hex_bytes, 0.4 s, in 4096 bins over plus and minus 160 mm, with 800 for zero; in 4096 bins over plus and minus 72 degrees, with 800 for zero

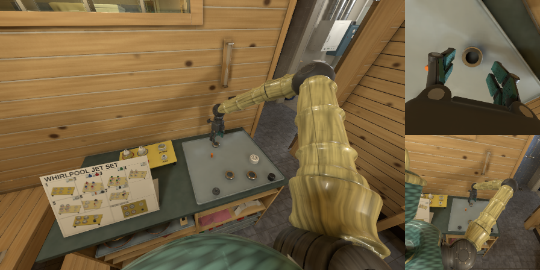R 105 665 763, -1 100 0, 72 1 69, 77. Base. Head -22 40. Camera 754, 0 64 77, 100 0 0

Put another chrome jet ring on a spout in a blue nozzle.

8007F98E08008008004F6800800800800800
